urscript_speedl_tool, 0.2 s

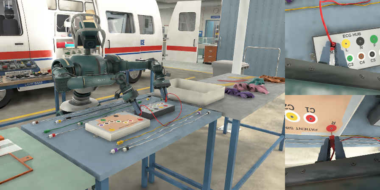R -9 433 1314, 51 84 -15, 28 0 96, 12. L 163 428 1598, 26 85 -46, -89 2 -46, 12. Base. Camera 523, 1 25 97, 100 -2 0

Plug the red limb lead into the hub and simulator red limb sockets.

speedl(in_tool([0.021, 0.002, 0.043, 0.00, 0.00, 0.00]), a=5) # right
rq_move(239) # right
speedl(in_tool([-0.026, 0.003, 0.040, 0.00, 0.00, 0.00]), a=5) # left
rq_move(241) # left
set_base([0.000, 0.000, 0.00])
